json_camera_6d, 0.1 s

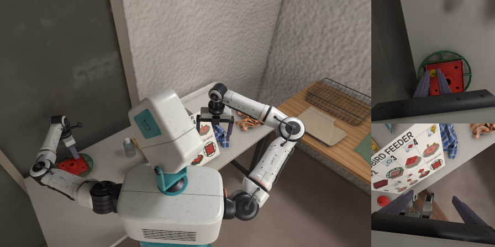R 129 65 1121, 0 72 69, 100 4 -4, 128. L -622 178 1344, 0 73 69, 63 53 -56, 24. Base. Camera 1120, 0 -72 -69
{"right": {"position": [0.129, 0.065, 1.121], "rotation": [0.059, -0.689, 0.722, 0.998, 0.040, -0.044], "gripper": 0.128}, "left": {"position": [-0.622, 0.178, 1.344], "rotation": [0.775, -0.436, 0.458, 0.632, 0.532, -0.564], "gripper": 0.024}, "base": [0.000, 0.000, 0.000]}

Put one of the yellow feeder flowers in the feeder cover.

{"right": {"position": [0.129, 0.065, 1.121], "rotation": [0.059, -0.689, 0.722, 0.998, 0.040, -0.044], "gripper": 0.128}, "left": {"position": [-0.622, 0.180, 1.347], "rotation": [0.775, -0.435, 0.459, 0.632, 0.530, -0.565], "gripper": 0.000}, "base": [0.000, 0.000, 0.000]}
